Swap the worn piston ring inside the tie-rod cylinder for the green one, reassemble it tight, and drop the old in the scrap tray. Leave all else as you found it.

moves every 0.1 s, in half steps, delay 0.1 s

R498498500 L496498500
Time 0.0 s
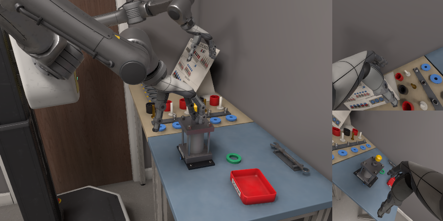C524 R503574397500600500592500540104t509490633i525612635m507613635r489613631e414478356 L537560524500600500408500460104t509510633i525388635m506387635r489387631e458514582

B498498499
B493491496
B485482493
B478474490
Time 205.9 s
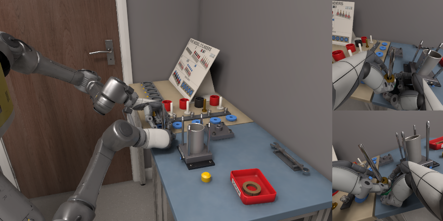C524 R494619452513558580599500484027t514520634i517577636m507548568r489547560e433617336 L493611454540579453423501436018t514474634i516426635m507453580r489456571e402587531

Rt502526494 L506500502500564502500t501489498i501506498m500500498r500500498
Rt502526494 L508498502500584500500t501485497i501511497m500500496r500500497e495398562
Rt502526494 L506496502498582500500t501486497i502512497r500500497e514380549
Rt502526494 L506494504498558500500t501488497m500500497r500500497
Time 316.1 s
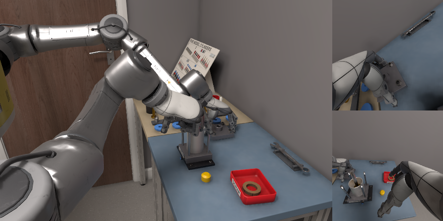C524 R510577392508590542598500481073t509490633i516612634m506547581r489543571e456547291 L548618461500600500403500476104t509510633i525393636m507387635r488387631e449526486

Lt501496501i500497499m500502500r500502500
Lt501493501i500500499m500505500r500505500
Lt501493501i500500499m500505500
Lt501495500i500499499m500505500r500505500
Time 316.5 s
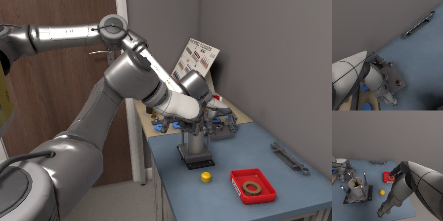C524 R510577392508590542598500481073t509490633i516612634m506547581r489543571e456547291 L548618461500600500403500476099t509506634i524393637m507389635r488389631e449526486

Lt501497500i500493498m500505500r500505500
Lt500501500m500505500r500505500
Lm500505500r500505500
R498498502 Lm500505500r500505500
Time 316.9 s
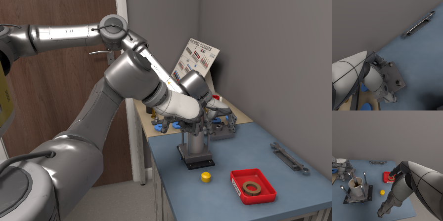C524 R510577392508590542598500481073t509490633i516612634m506547581r489543571e456547291 L548618461500600500403500476093t510503634i524391636m507396635r488396631e449526486

Lt500501500m500505500r500505500
Lt500494501i500503501m500502500r501500500
Lt500479502i500511503m500505500
Lt501464500i499519504m500508500r500499500
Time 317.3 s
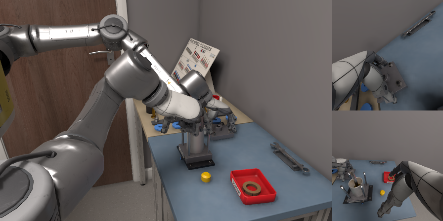C524 R510577392508590542598500481073t509490633i516612634m506547581r489543571e456547291 L548618461500600500403500476094t510504634i524389635m507400635r489400631e449526486

Lt501463498i499518503m500511499r500505500
Lt501466498m500514499r500507501
Rt500504501i500495501 L496494500t500467498m500515499r500508501
Rt501507501i500491501 L494474498t500466498
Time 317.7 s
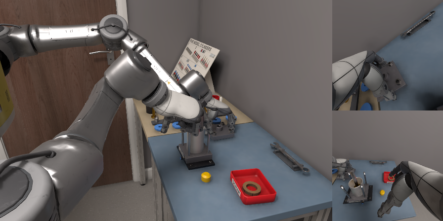C524 R510577392508590542598500481073t509490633i516612634m506547581r489543571e456547291 L548618461500600500403500476085t510499635i524397637m507398635r489398631e449526486

Rt501510501i500489501 L490448493t500466498
Rt502511500i500489500 L481420481t500466498r500506500
Rt502509500i500490500 L472404469t500466498
Rt501509500i500489500 L470398463t500466498e488426495
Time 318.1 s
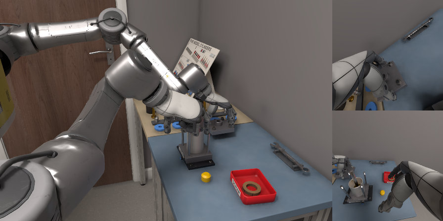C524 R510578392508590542598500481057t510500634i516600636m506547581r489543571e456547291 L546610459501600500403500476085t510499635i524397637m507399635r489398632e448519488

Rt501509500i500489500 L468400464t500466498r500507500e486426491
Rt502510500i500489500 L468402464t499466498i500512502e483432489
Rt501509500i500489500 L468402466t499466498e481436489
Rt501509500i500489500 L466402460t499466498e481438485
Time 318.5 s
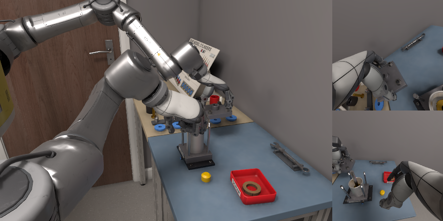C524 R510578392508590542598500481039t512512634i516586635m506547581r489543571e456547291 L540589451501600500403501476085t510499635i524397637m507399635r489399631e444502488

Rt501508500i500489500 L464408454t499466498e481442481
Rt501507500i500488500 L453426442t499466498e483450475
Rt501508500i500494500 L444446431t499466498e486458469
Rt501509500i500495500 L440468425t499466498e490468464
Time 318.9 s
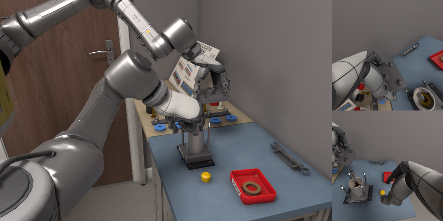C524 R510577392508590542598500481023t514521634i516573636m507547580r489543571e456547291 L533571440501600500403501476085t510499635i525396637m507399635r489399631e439488485

Rt502510500 L442486425t499466498e496478462
Rt500507498i501489497m500500499r500500499 L457504448t498466498e502494470
Rt500501500i500499500m501500500r500500501 L477514473t498466498e507506482
Rt500501500m501500500 L490512491t498466498e507510490
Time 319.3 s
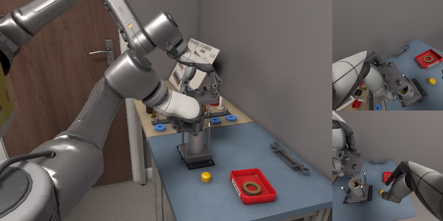C524 R510577392508590542598500481009t515532634i517567635m507547580r489543571e456547291 L522568426501600500403501476085t510499635i525396637m507399635r489399631e437482478

Rt500506499i500496499m500500499r500501500 Lt498466498e506508496
Rt502519494i503482493m499500497r500500497 L496496502t498466498
Rt500501500i500502500m499500500r501500500 Lt498466498
Rr500500501 Lt498466498
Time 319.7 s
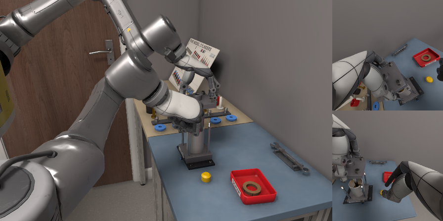C524 R510577392508590542598500481000t517538633i518559633m507547579r489544571e456547291 L521570424500600500403500476085t510499635i525396637m507399635r489399631e437483478

Lt498466498
L496498502t498466498
L494500502498502500500t498466498
L492502504t497466498
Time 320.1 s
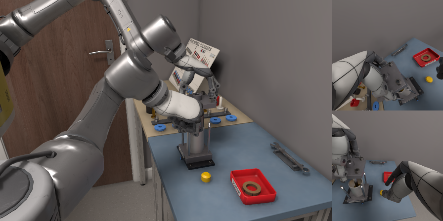C524 R510577392508590542598500481007t516534634i517567635m506547580r489544572e456547291 L521570424500600500403500476085t510499635i525396637m507399635r489399631e437483478

L494504504t497466498
L496508502500500498500t497466498
L498508500t497466498
L498504500t497466498
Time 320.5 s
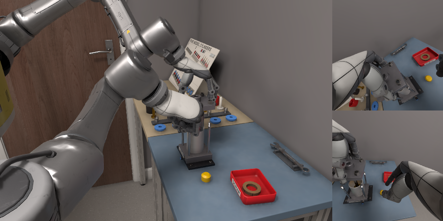C524 R510577392508590542598500481007t516534634i517567635m506547580r489544572e456547291 L520572425501600499403500477085t510499635i525396637m507399635r489399631e438484479

Lt497466498
Lt497466498
Lt497466498
Lt497466498
L496506502t496466498
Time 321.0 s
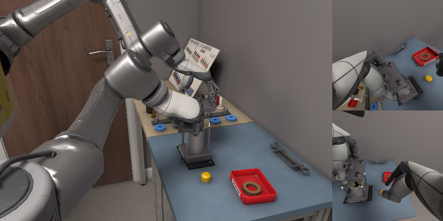C524 R510577392508590542598500481007t516534634i517567635m506547580r489544572e456547291 L520573424501600499403501477085t510499635i525396637m507399635r489399631e438484479

L496524502t496466498e510518494
L496536502t496466498e514524493
L496536500t496466498e516528495
L496526502t496466498r501507501e514524495
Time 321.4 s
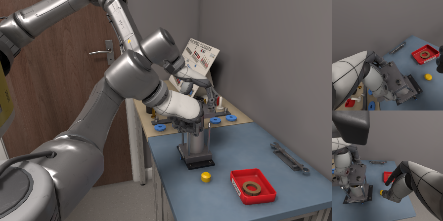C524 R510577392508590542598500481007t516534634i517567635m506547580r489544572e456547291 L520580424501600499403501477085t510499635i525396637m507399635r489399631e439487478

L496510502t496466498e508514496
Lt496466498e504506498
Lt496466498
Lt496466498r500506500
